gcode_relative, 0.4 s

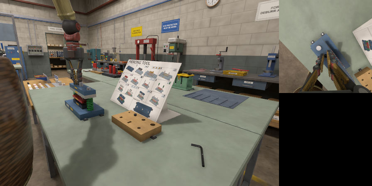R 512 195 1029, 1 0 -100, 63 -77 1, 10. Base. Camera 58 -518 1178, 81 53 -26, 55 -83 2

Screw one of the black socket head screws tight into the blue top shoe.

G91 G1 X-0.4 Y0.0 Z0.2 A-0.1 B0.0 C-0.1 S22.3
